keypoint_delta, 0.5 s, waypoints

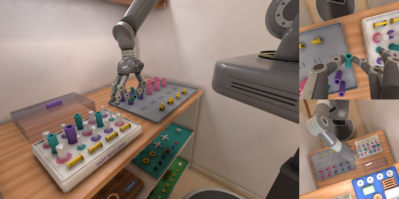R -83 274 635, 7 99 -13, -81 -2 -58, 17, tips 0 -23 175, 30 95 176, 0 17 177, -30 94 176. Base. Camera 392, -1 43 90, 100 2 0

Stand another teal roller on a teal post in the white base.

R434493510523452380543452408t500512495i500500500m500482493r500500499 B500500500
